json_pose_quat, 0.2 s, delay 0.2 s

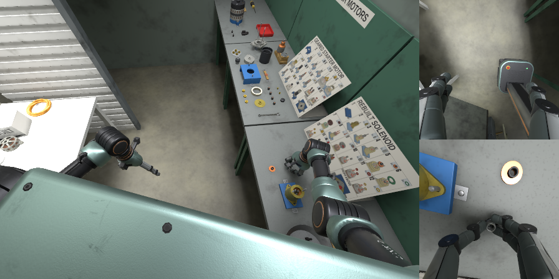R 528 -309 820, 3 2 -100, 79 61 3, 7, tips 0 -13 145, 12 11 147, -12 12 146. L 293 359 979, 0 0 -100, 0 -100 0, 126, tips 0 75 145, 12 -74 147, -12 -74 147. Base. Camera 118 17 1660, 49 12 -86, 25 -97 0
{"right": {"position": [0.528, -0.309, 0.820], "rotation": [0.008, 0.441, 0.898, 0.014], "gripper": 0.007, "thumb": [0.000, -0.013, 0.145], "index": [0.012, 0.011, 0.147], "middle": [-0.012, 0.012, 0.146]}, "left": {"position": [0.293, 0.359, 0.979], "rotation": [0.001, -1.000, -0.001, -0.001], "gripper": 0.126, "thumb": [0.000, 0.075, 0.145], "index": [0.012, -0.074, 0.147], "middle": [-0.012, -0.074, 0.147]}, "base": [0.000, 0.000, 0.000]}

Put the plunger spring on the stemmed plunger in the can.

{"right": {"position": [0.528, -0.309, 0.823], "gripper": 0.000, "thumb": [0.000, -0.008, 0.143], "index": [0.012, 0.008, 0.146], "middle": [-0.012, 0.009, 0.145]}}
